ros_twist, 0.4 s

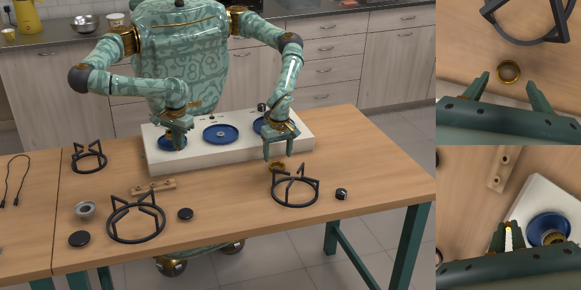R 435 -179 117, 0 0 -100, -87 -50 0, 13. L 576 130 59, -1 -1 -100, -10 -99 1, 74. Base. Camera 1706 -597 947, -77 34 -53, 43 90 -4

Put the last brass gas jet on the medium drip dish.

right_twist: {linear: {x: -0.056, y: 0.155, z: 0.001}, angular: {x: -0.01, y: -0.01, z: 0.71}}
right_gripper: {position: 0.000}
left_twist: {linear: {x: 0.002, y: -0.001, z: -0.019}, angular: {x: 0.00, y: 0.00, z: -0.02}}
left_gripper: {position: 0.074}
cmd_vel: {linear: {x: 0.000, y: 0.000}, angular: {z: 0.000}}
